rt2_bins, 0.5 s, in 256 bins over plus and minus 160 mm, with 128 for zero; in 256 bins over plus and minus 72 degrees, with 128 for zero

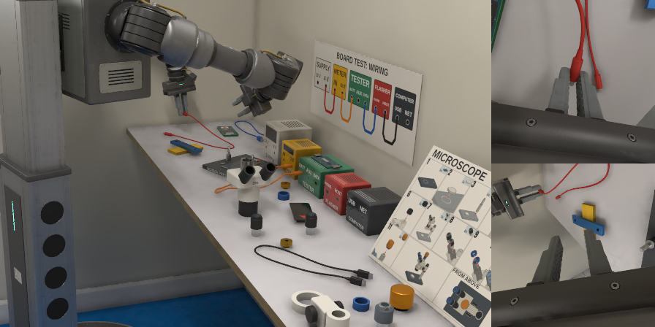R 611 58 179, -2 83 -55, 13 -55 -83, 29. L 627 400 92, 11 -12 -99, -98 14 -12, 11. Base. Camera -794 -1655 716, 61 73 -31, 77 -64 3

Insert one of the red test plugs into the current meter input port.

0 129 149 131 133 104 120 189 139 46 152 133 102 62 255 128 128 128
